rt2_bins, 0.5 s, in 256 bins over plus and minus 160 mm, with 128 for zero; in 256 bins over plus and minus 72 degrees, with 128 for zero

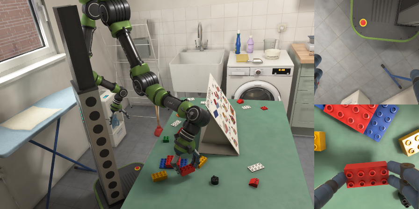R 109 -739 936, 1 0 -100, 100 -3 1, 57, tips 0 -37 145, 12 37 147, -12 37 147. L 104 218 722, 4 0 -100, -100 0 -4, 126, tips 0 75 145, 12 -74 147, -12 -74 147. Base. Camera -292 -1399 1627, 37 81 -44, 88 -46 -11

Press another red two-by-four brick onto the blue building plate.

0 99 210 131 128 128 202 169 128 128 128 128 128 128 128 128 128 128 128 128 128 128 128 0 128 128 128 128 128 128 128 128 128 128 128 128
